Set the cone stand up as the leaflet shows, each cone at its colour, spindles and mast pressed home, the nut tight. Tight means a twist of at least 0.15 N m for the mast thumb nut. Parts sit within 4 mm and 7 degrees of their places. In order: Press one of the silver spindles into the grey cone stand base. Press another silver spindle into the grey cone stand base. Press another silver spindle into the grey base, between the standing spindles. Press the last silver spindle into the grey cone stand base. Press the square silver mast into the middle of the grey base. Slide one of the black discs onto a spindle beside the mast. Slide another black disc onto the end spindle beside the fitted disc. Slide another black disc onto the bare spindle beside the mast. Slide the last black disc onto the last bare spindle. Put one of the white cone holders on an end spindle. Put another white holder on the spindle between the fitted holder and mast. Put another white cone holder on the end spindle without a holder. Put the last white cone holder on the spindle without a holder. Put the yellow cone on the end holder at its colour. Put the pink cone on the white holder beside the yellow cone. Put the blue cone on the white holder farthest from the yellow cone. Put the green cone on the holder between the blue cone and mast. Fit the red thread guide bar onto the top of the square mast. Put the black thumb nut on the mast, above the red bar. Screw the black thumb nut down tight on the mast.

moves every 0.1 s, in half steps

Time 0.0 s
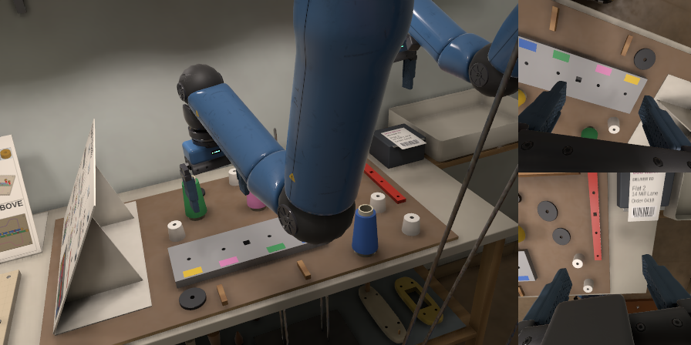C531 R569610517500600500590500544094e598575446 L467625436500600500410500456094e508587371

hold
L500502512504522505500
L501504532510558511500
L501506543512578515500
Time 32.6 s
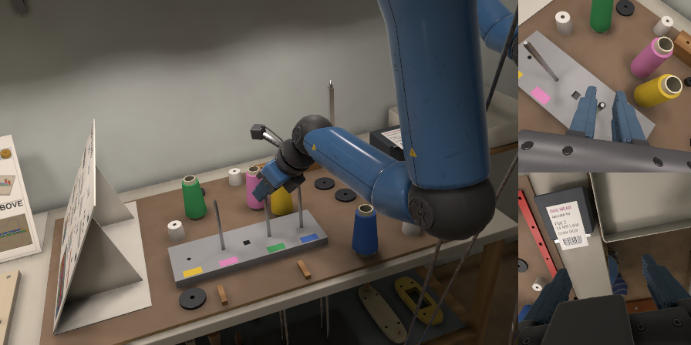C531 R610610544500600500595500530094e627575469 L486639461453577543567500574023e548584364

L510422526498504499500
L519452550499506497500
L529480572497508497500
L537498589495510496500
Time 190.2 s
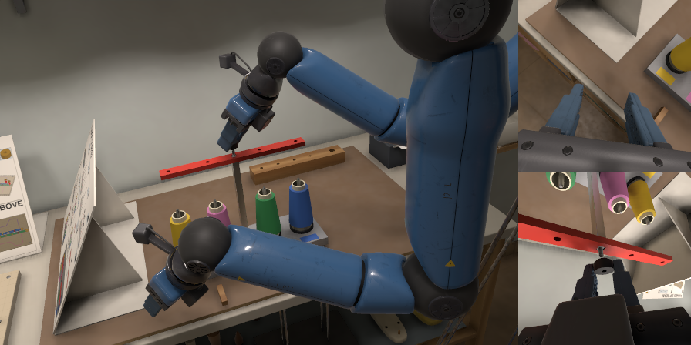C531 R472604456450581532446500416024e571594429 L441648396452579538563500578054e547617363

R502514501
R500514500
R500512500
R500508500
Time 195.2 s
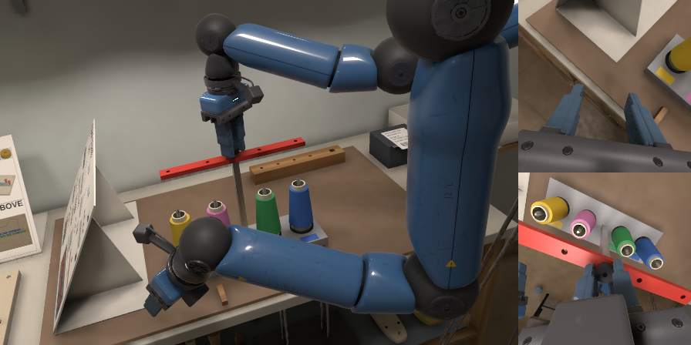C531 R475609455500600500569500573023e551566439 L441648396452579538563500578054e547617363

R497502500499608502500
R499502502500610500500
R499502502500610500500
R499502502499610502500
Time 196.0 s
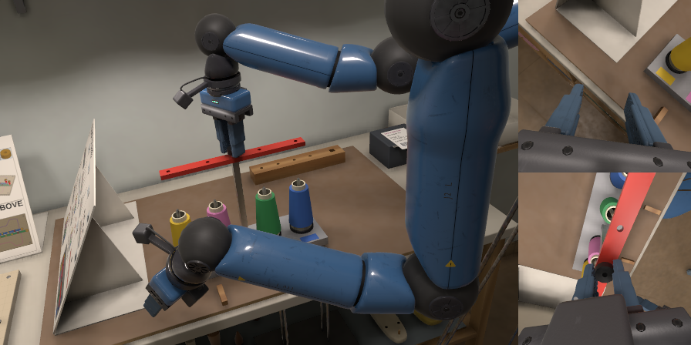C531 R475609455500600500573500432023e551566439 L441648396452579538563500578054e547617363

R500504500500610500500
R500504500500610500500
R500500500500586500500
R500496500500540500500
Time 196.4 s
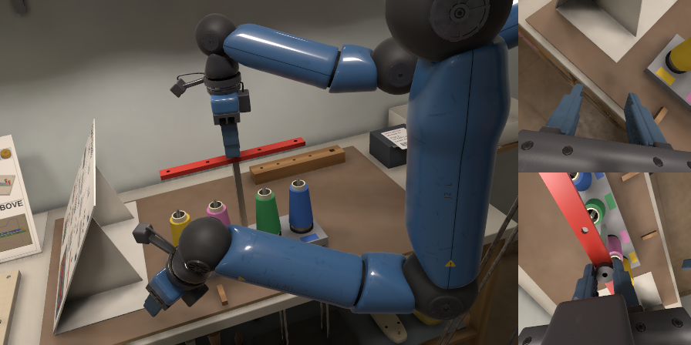C531 R475609455500600500502500400023e551566439 L441648396452579538563500578054e547617363

R500494500500510500500
hold
hold
R500492500500500500511
hold
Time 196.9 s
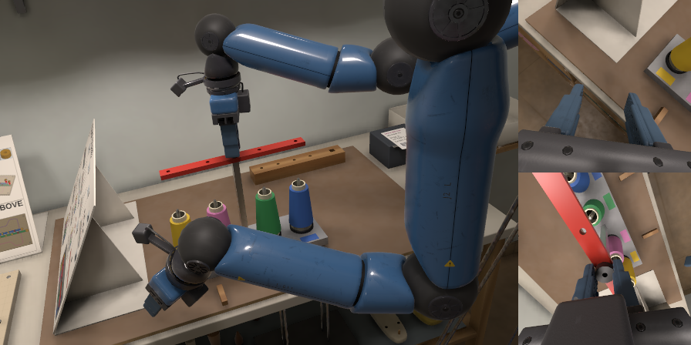C531 R474609455500600500501500400023e551566439 L441648396452579538563500578054e547617363

hold
hold
hold
R503502500
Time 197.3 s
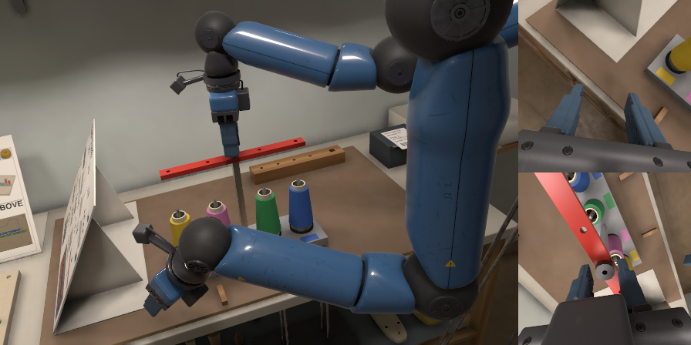C531 R474608455500600500501500400034e551566439 L441648396452579538563500578054e547617363

R503502500500476500500
R500502500500430500500
R500502500500400500500
R501500498500392500500
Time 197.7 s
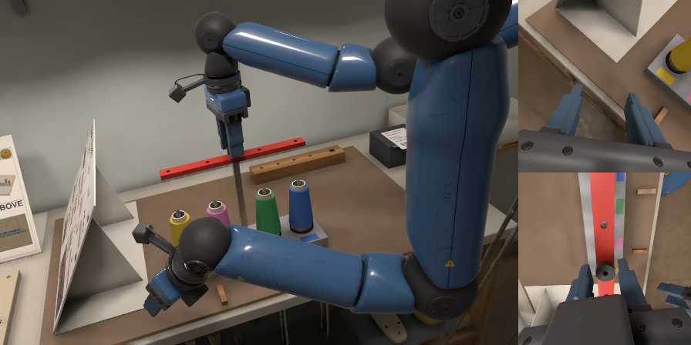C531 R474608455500600500553500415034e551566439 L441648396452579538563500578054e547617363

R501500498500392500500
R500500500500390500500
R500500500500390500500
R500500500500392500500
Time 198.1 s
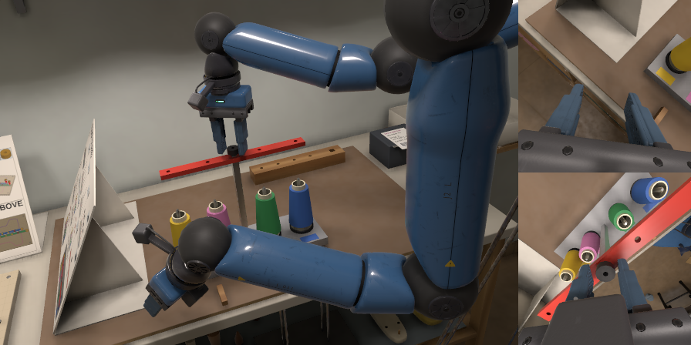C531 R474608455500600500598500482034e551566439 L441648396452579538563500578054e547617363

R500500500500390500500
R500500500500390500500
R502500501500390500500
R502500501500390500500
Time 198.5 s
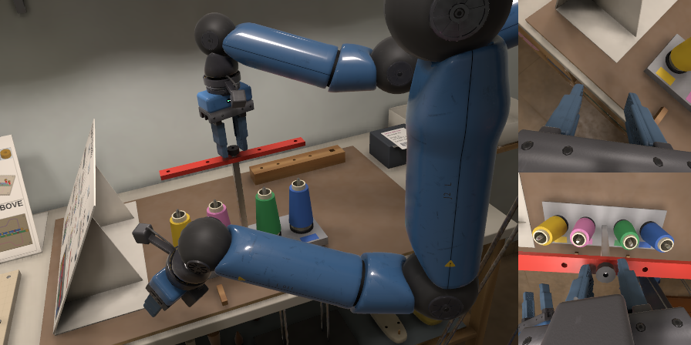C531 R475608455500600500579500562034e551566439 L441648396452579538563500578054e547617363

R500500500500392500500
R501500498500392500500
R501500498500390500500
R500500500500390500500
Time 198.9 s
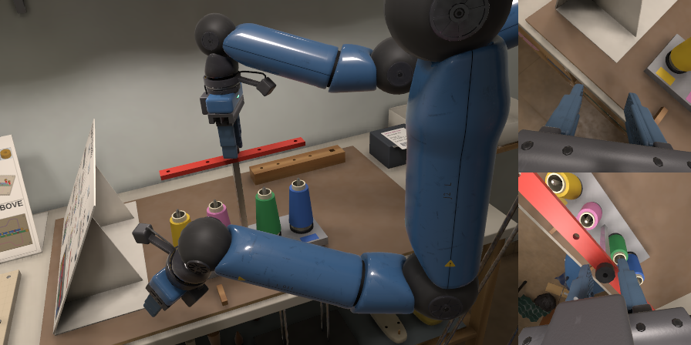C531 R475609455500600500507500600034e551566439 L441648396452579538563500578054e547617363

R500500500500390500500
R500500500500392500500
R500500500500392500500
R500500500502390501500
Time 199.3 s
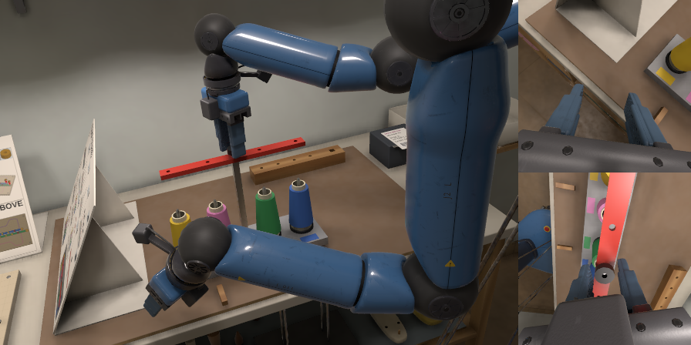C531 R474609455500600500431500573034e551566439 L441648396452579538563500578054e547617363

R500500500502390501500
R501500498500390500500
R501500498500390500500
R502500501500390500500
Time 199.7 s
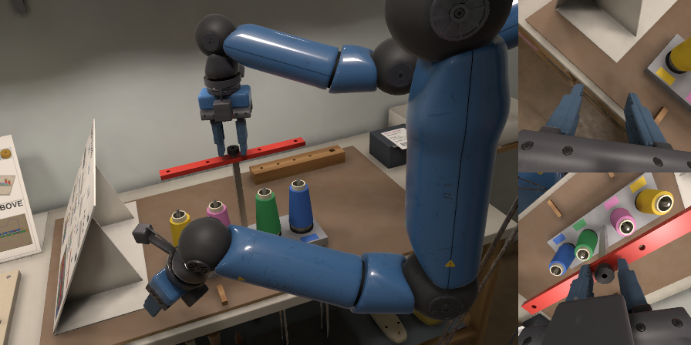C531 R475609455500600500400500508034e551566439 L441648396452579538563500578054e547617363

R502500501500390500500
R500500500500390500500
R500500500500392500500
R500500500500392500500
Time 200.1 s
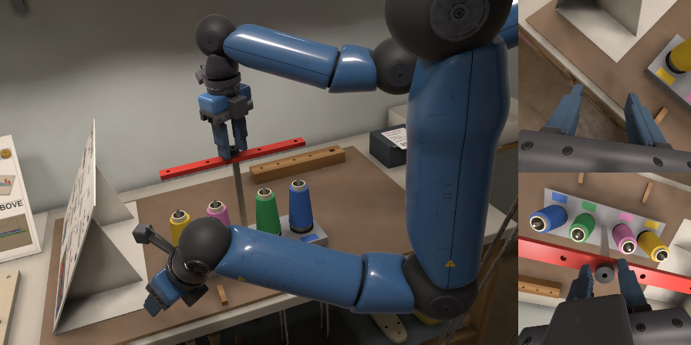C531 R475609455500600500435500424034e551566439 L441648396452579538563500578054e547617363

R500500500500416500466
R500500500500458500500
R500498500500512500500
R500498500500568500500
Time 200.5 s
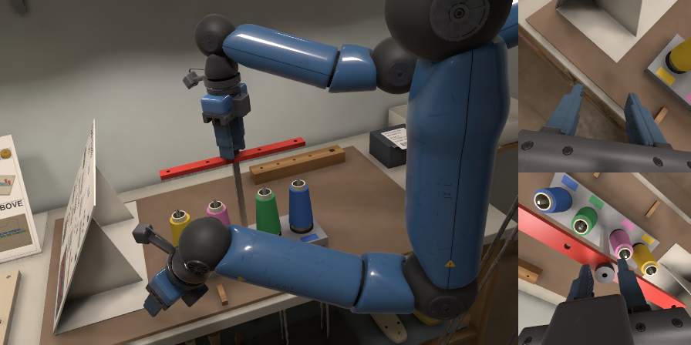C531 R474609455500600500446500416026e551566439 L441648396452579538563500578054e547617363

R501500498500600500500
R501500498500608500500
R501500498500610500500
R501500498500610500500
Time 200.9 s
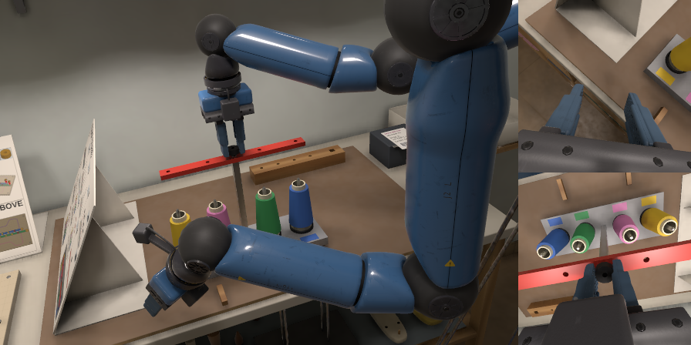C531 R475609455500600500402500482022e551566439 L441648396452579538563500578054e547617363

R500500497500610500500
R498500499500610500500
R498500499500608500500
R498500499500608500500
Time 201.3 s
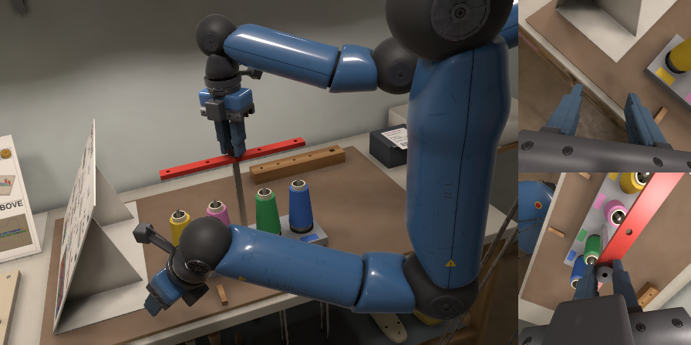C531 R475609455500600500420500561022e551566439 L441648396452579538563500578054e547617363

R498500499500610500500
R498500499500610500500
R498500499500610500500
R498500499500610500500
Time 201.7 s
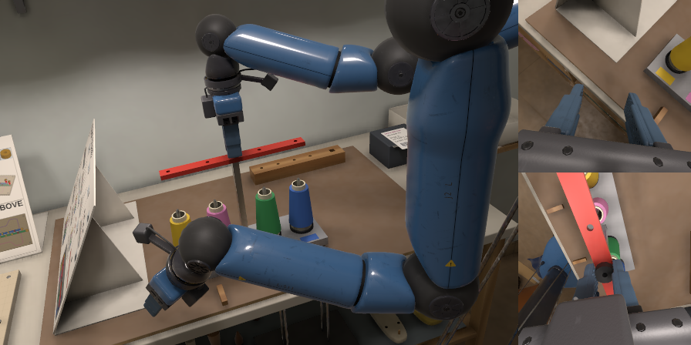C531 R475609455500600500492500600022e551566439 L441648396452579538563500578054e547617363

R497500500500610500500
R497500500500610500500
R497500500502610501500
R497500500502610501500
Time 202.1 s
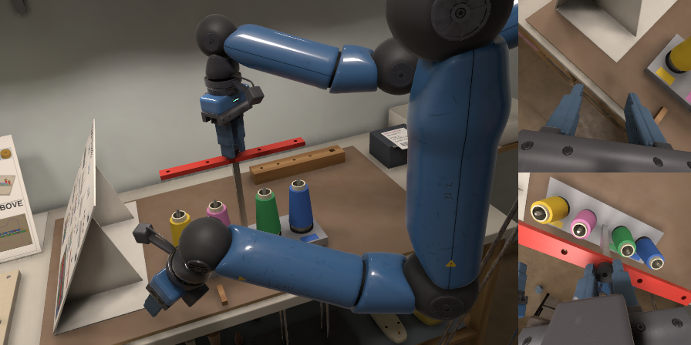C531 R475609455500600500569500573022e551566439 L441648396452579538563500578054e547617363

R499500502500608500500
R499500502500608500500
R499500502500610500500
R499502502500610500500
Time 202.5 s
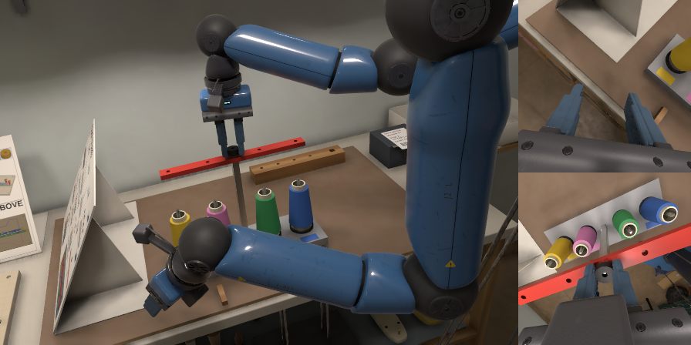C531 R475609455500600500600500509022e551567439 L441648396452579538563500578054e547617363

R499502502500610500500
R499502502500610500500
R499502502498610499500
R502502501498610499500
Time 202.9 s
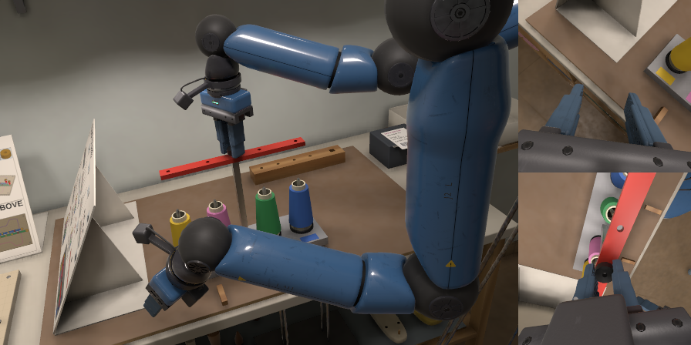C531 R474609455500600500565500424022e551566439 L441648396452579538563500578054e547617363

R502502501498610499500
R500502500498610499500
R500502500498584499500
R500502500500540500500
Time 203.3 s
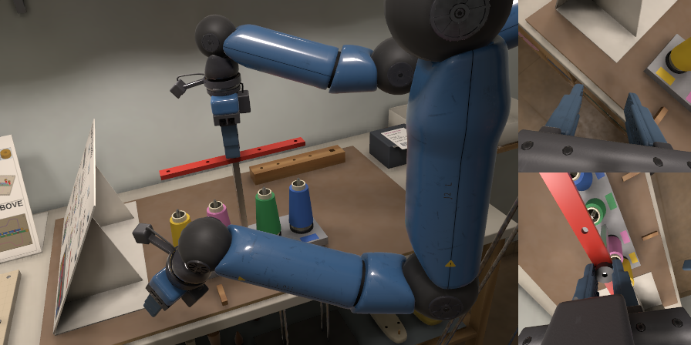C531 R474609455500600500506500400022e551566439 L441648396452579538563500578054e547617363

hold
hold
R500502500498500499512
hold
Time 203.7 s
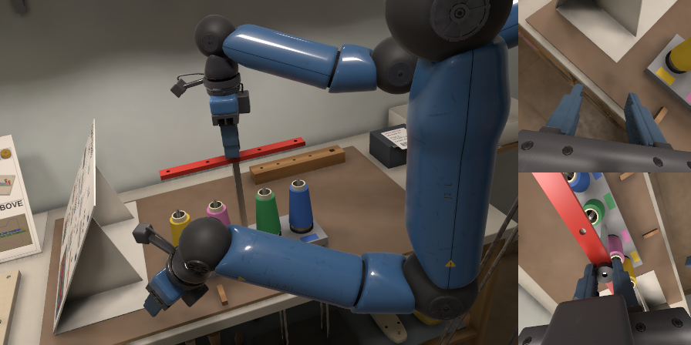C531 R474609455500600500501500400022e551566439 L441648396452579538563500578054e547617363

hold
hold
hold
hold
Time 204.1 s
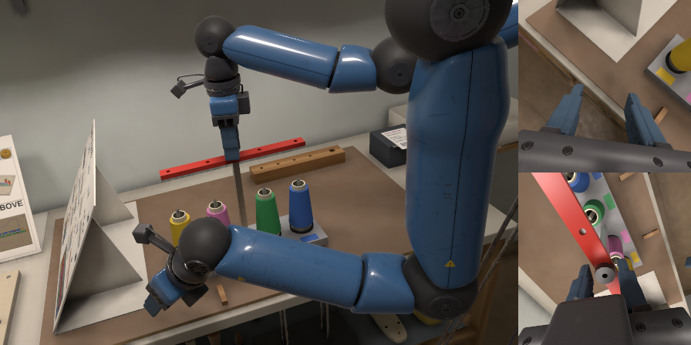C531 R474610455500600500501500400034e551566439 L441648396452579538563500578054e547617363

R503498500500492500500
R503498500500452500500
R500498500499412502500
R500498500499394502500
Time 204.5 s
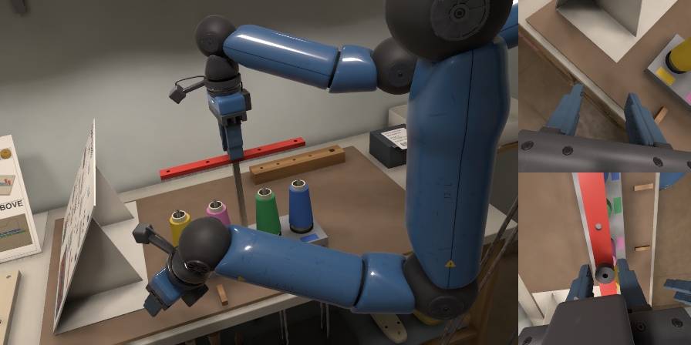C531 R475609455500600499544500410034e551566439 L441648396452579538563500578054e547617363

R500500500502390501500
R500500500502390501500
R500500500500392500500
R500500500500390500500
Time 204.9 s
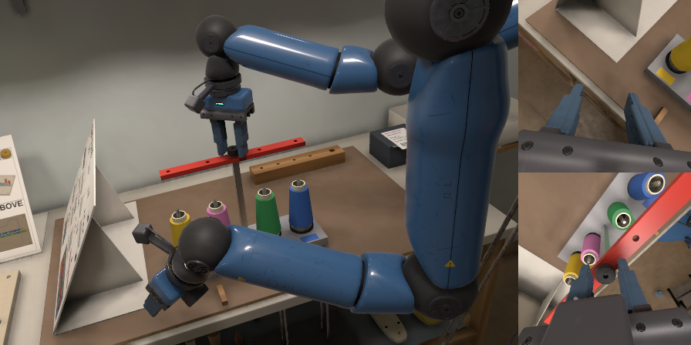C531 R475609455500600500596500473034e551567439 L441648396452579538563500578054e547617363

R500498500500390500500
R501498498500390500500
R501500498500390500500
R500500500500390500500
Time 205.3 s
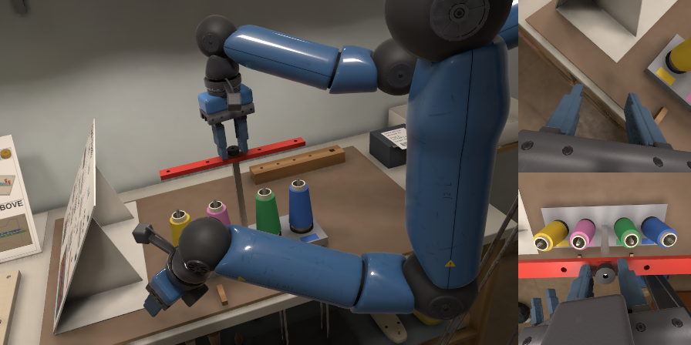C531 R475609455500600500584500554034e551567439 L441648396452579538563500578054e547617363

R500500500500392500500
R500498500500392500500
R500500500502390501500
R500500500502390501500
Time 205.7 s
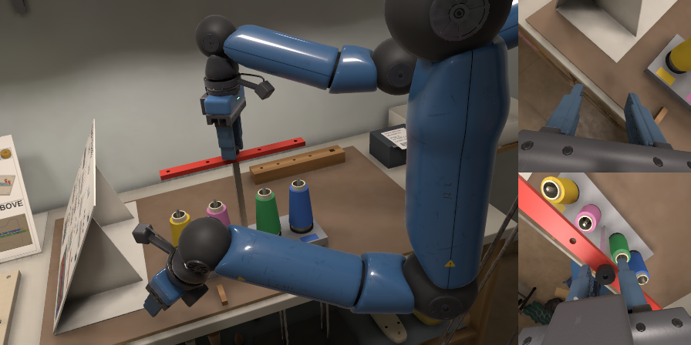C531 R474609455500600500517500599034e551566439 L441648396452579538563500578054e547617363

R503500500500390500500
R501498498500390500500
R500498500500392500500
R500500500502392501500
